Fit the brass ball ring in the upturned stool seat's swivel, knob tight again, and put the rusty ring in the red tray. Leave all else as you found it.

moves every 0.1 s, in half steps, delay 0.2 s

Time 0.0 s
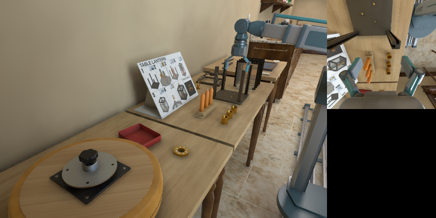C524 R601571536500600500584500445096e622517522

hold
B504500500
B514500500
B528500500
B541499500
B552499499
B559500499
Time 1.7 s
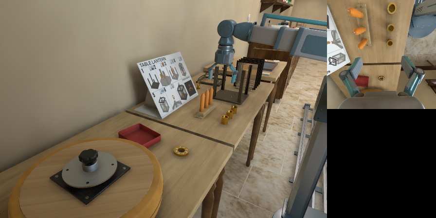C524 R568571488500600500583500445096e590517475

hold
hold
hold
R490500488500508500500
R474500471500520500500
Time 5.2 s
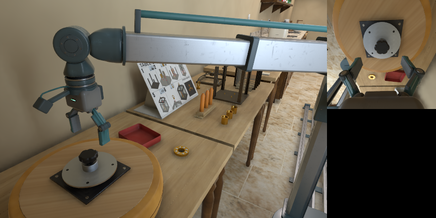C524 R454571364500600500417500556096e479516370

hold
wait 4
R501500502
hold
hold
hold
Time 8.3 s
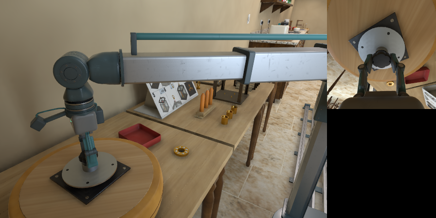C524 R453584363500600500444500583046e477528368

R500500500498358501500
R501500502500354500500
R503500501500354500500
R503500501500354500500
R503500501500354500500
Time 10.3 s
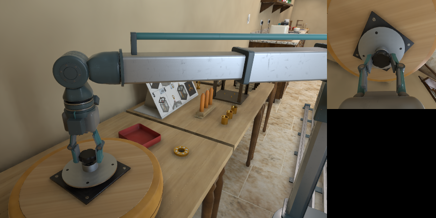C524 R453584362500600499599500512046e478527368

R502500506500354500500
R502500506500354500500
R499500506501362502500
R499500506501402502500
hold
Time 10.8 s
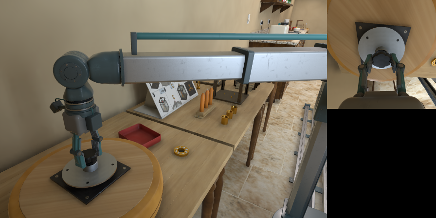C524 R453584363500600500536500593046e478527368

R499500503500484500500
hold
hold
R497500502500504500510
R496500500500510500509
R496500500500516500500
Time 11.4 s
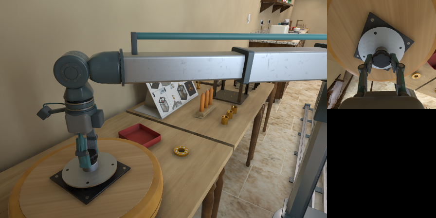C524 R453584363500600500503500600046e478527368

R497500499500526500500
R502500499500562500500
R502500499500602500500
R500500500500630500500
R500500500500640500500
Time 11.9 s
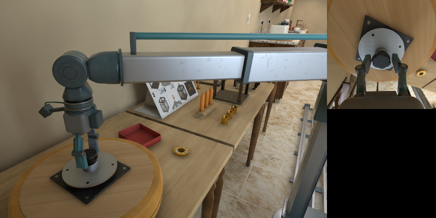C524 R453584363500600500520500598055e477527368

R500500500500642500500
R500500500500644500500
R500500500500644500500
R500500500500644500500
R500500500500644500500
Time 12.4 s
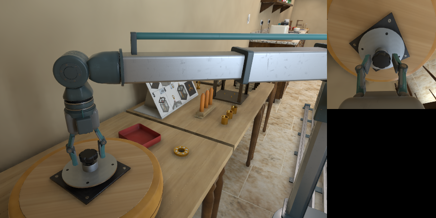C524 R453584363500600500594500535055e478527368

R500500500500644500500
R500500500500644500500
R500500500499644498500
R500500500499644498500
R500500500500644500500
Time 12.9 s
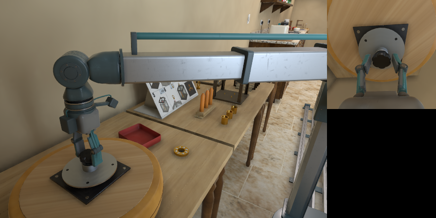C524 R453584363499600500576500435055e478527368

R500500500500644500500
R500500500500644500500
R500500500500644500500
R500500500500642500500
R500500500500642500500
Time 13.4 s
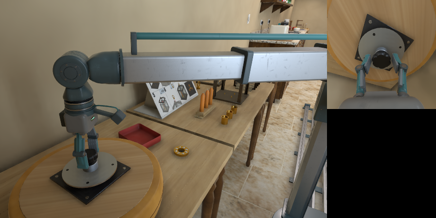C524 R453584363500600500479500402055e478527368

R500500500500644500500
R500500500500644500500
R500500500500644500500
R500500500500644500500
R500500500500636500481
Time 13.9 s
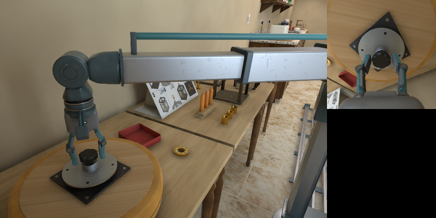C524 R453584363500600500404500471055e477527368

R500500500500592500500
R500500500500542500500
R500500500500504500500
R500500500500482500500
R500500500500442500500
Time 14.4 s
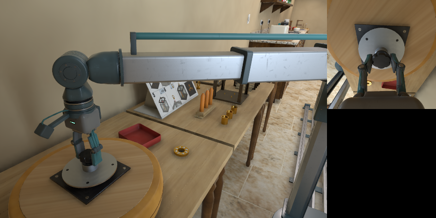C524 R453584363500600500413500550046e477527368

R500500500500400500500
R500500500500370500500
R500500500500358500500
R500500500500356500500
R500500500500356500500
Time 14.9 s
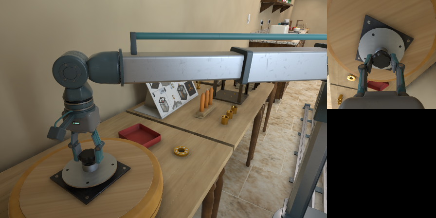C524 R453584363500600500400500504045e477527368

R500500500500356500500
R500500500500356500500
R500500500500356500500
R500500500500356500500
R500500500500356500500
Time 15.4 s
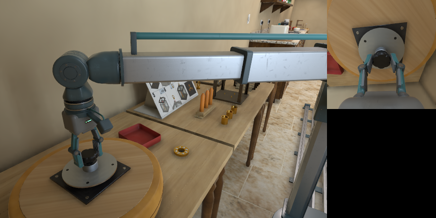C524 R453584363500600500448500414045e478527368

R500500500500356500500
R500500500500354500500
R500500500500354500500
R500500500500356500500
R500500500500356500500
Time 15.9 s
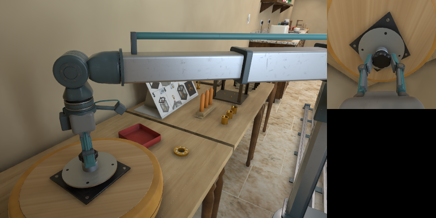C524 R453583363500600500550500414045e478527368

R500500500500356500500
R500500500500356500500
R500500500500356500500
R500500500500356500500
R500500500500354500500
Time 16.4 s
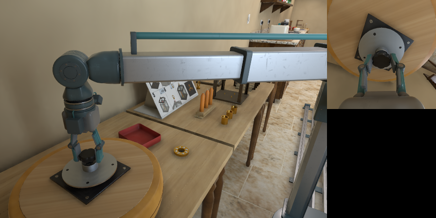C524 R453583363500600500600500503045e477527368

R500500500500354500500
R500500500500356500500
R500500500500364500500
R500500500500404500500
R500500500500448500500
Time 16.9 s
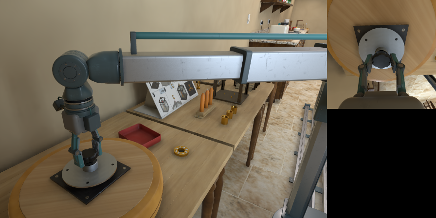C524 R453583363500600500545500589045e477527368

hold
hold
hold
R500500500500504500510
R500500500500508500500
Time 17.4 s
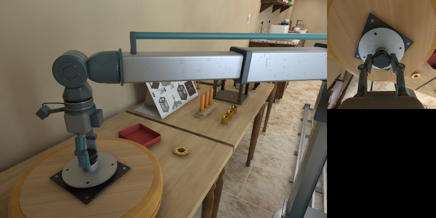C524 R453583363500600500504500600045e477527368

R500500500500516500500
R500500500500526500500
R500500500500562500500
R500500500500602500500
R500500500500632500500
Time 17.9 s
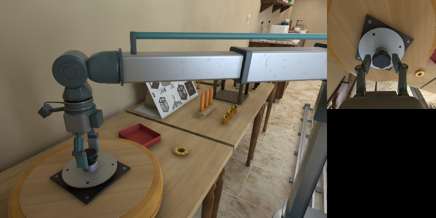C524 R453583363500600500515500599056e477527368

R500500500500642500500
R500500500500646500500
R500500500500646500500
R500500500500646500500
R500500500500646500500
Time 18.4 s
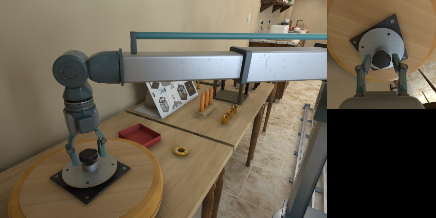C524 R453583363500600500590500544056e477527368

R500500500500646500500
R500500500500646500500
R500500500500646500500
R500500500500646500500
R500500500500646500500
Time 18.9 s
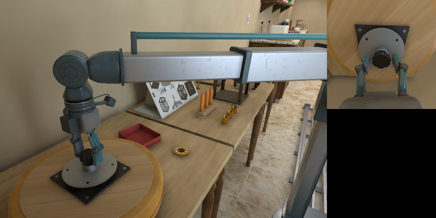C524 R453583363500600500581500441056e478527368

R500500500499646498500
R500500500499646498500
R500500500500646500500
R500500500500646500500
R500500500500646500500
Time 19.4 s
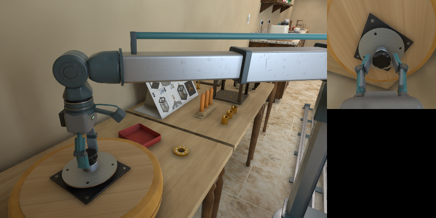C524 R453583363500600500485500401056e477527368

R500500500500646500500
R500500500500646500500
R500500500500646500500
R500500500500646500500
R500500500500646500500
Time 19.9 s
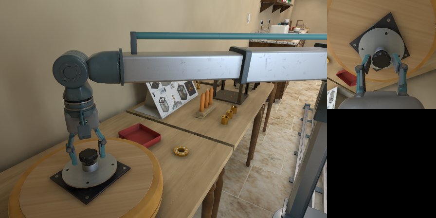C524 R453583363500600500406500467056e477527368

R500500500500638500480
R500500500500594500500
R500500500500544500500
R500500500500504500500
R500500500500482500500
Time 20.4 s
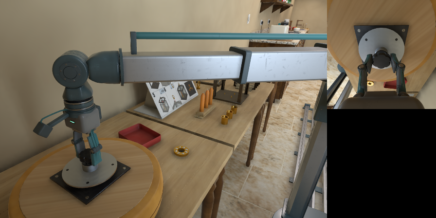C524 R453583363500600500417500556046e477527368

R500500500500440500500
R500500500500398500500
R500500500500368500500
R500500500500358500500
R500500500500354500500
